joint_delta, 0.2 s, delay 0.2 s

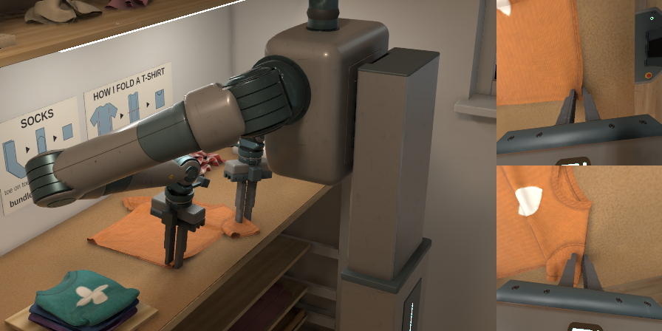R joints 49 55 -89 133 -133 76 110, 372 -217 15, 6 12 -99, -47 -87 -13, 16. L joints 67 26 -110 126 -132 82 18, 398 78 15, 13 0 -99, -99 1 -13, 17. Torso joints 799. Base. Camera -540 1322 892, 47 -80 -37, -87 -50 -1

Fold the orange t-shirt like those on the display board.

R497499500500494498501499 L498498499498494504505499 B500500500
